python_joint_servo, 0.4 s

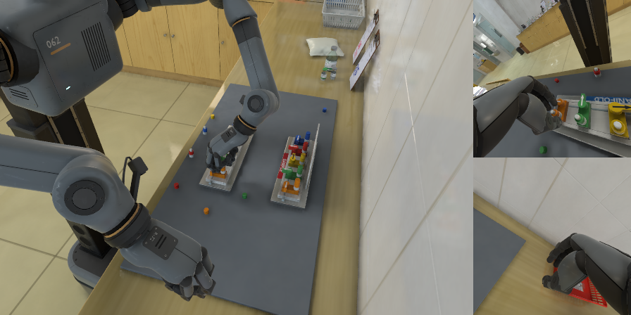R joints 99 94 -112 114 72 -37 49, 612 -351 251, 1 1 -100, 100 3 1, 28, tips 17 24 123, 25 68 125, 6 69 124, -13 40 67. L joints 92 44 -125 81 -21 56 59, 476 61 82, 0 1 -100, 68 74 1, 22, tips 17 -27 124, 25 -66 124, 6 -66 125, -13 -40 66. Torso joints 702. Base. Camera 786 -546 755, -29 66 -69, 92 40 0
right.servo_j([1.727, 1.642, -1.954, 1.982, 1.252, -0.653, 0.861])
right.gripper.move(0.028)
right.move_thumb(0.017, 0.024, 0.123)
right.move_index(0.025, 0.068, 0.125)
right.move_middle(0.006, 0.069, 0.124)
right.move_ring(-0.013, 0.040, 0.067)
left.servo_j([1.610, 0.763, -2.178, 1.415, -0.358, 0.973, 1.024])
left.gripper.move(0.022)
left.move_thumb(0.017, -0.027, 0.124)
left.move_index(0.025, -0.066, 0.124)
left.move_middle(0.006, -0.066, 0.125)
left.move_ring(-0.013, -0.040, 0.066)
torso.move(0.702)
base.move(0.000, 0.000, 0.000)

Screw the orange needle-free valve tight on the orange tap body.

right.servo_j([1.725, 1.643, -1.955, 1.983, 1.248, -0.651, 0.864])
right.move_ring(-0.013, 0.040, 0.066)
left.servo_j([1.626, 1.008, -2.237, 1.821, -0.254, 0.266, 1.556])
left.gripper.move(0.023)
left.move_index(0.026, -0.066, 0.124)
